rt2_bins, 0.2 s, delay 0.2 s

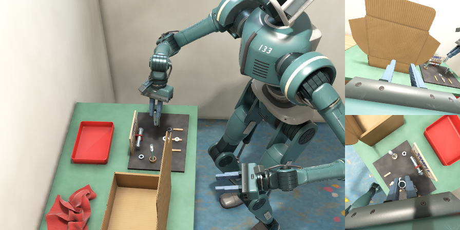R 475 -90 176, 22 18 -96, 63 -78 0, 16. L 437 316 210, 83 -51 -21, -53 -85 0, 37. Base. Camera 919 1006 1413, -29 -62 -73, -89 45 -2

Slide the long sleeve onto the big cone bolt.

0 138 145 130 128 128 128 255 128 128 128 128 128 128 169 128 128 128
